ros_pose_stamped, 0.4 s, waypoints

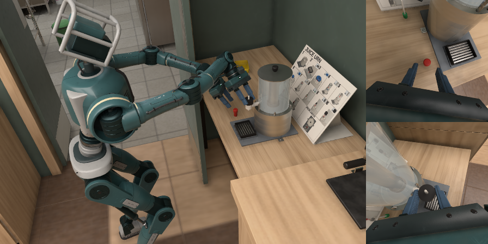R 644 -140 187, 22 -62 -75, -94 -34 0, 39. L 625 16 81, 44 -35 -83, -63 -78 0, 45. Base. Camera 23 -1208 1080, 21 75 -63, 93 -36 -12
right_pose: {position: {x: 0.6439, y: -0.1398, z: 0.1866}, orientation: {x: 0.766, y: -0.536, z: 0.290, w: 0.204}}
right_gripper: {position: 0.0389}
left_pose: {position: {x: 0.6253, y: 0.0160, z: 0.0814}, orientation: {x: 0.901, y: -0.321, z: 0.276, w: 0.096}}
left_gripper: {position: 0.0454}
base: {forward: 0.0000, left: 0.0000, turn_left: 0.000}

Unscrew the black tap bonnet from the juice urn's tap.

right_pose: {position: {x: 0.6443, y: -0.1398, z: 0.1849}, orientation: {x: 0.890, y: -0.293, z: 0.333, w: 0.110}}
right_gripper: {position: 0.0292}
left_pose: {position: {x: 0.6255, y: 0.0158, z: 0.0811}, orientation: {x: 0.901, y: -0.321, z: 0.276, w: 0.096}}
base: {forward: 0.0002, left: -0.0002, turn_left: 0.000}
